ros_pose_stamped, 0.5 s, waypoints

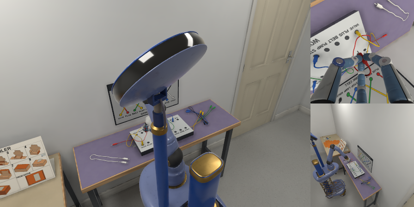R 467 -89 184, 43 23 -87, 78 39 49, 7, tips 0 -9 144, 12 4 146, -12 4 146. Base. Camera -493 440 1157, 69 -45 -57, -58 -82 -6
pose: {position: {x: 0.4671, y: -0.0887, z: 0.1839}, orientation: {x: 0.507, y: 0.824, z: 0.220, w: 0.128}}
gripper: {position: 0.0065}
thumb: {thumb_x: 0.0000, thumb_y: -0.0086, thumb_z: 0.1443}
index: {index_x: 0.0117, index_y: 0.0039, index_z: 0.1460}
middle: {middle_x: -0.0123, middle_y: 0.0037, middle_z: 0.1463}
base: {forward: 0.0000, left: 0.0000, turn_left: 0.000}

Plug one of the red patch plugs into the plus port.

pose: {position: {x: 0.4616, y: -0.1000, z: 0.1144}, orientation: {x: 0.393, y: 0.857, z: 0.303, w: 0.141}}
gripper: {position: 0.0000}
thumb: {thumb_x: 0.0000, thumb_y: -0.0080, thumb_z: 0.1445}
index: {index_x: 0.0031, index_y: 0.0021, index_z: 0.1421}
middle: {middle_x: -0.0040, middle_y: 0.0021, middle_z: 0.1428}
base: {forward: 0.0000, left: -0.0001, turn_left: 0.000}
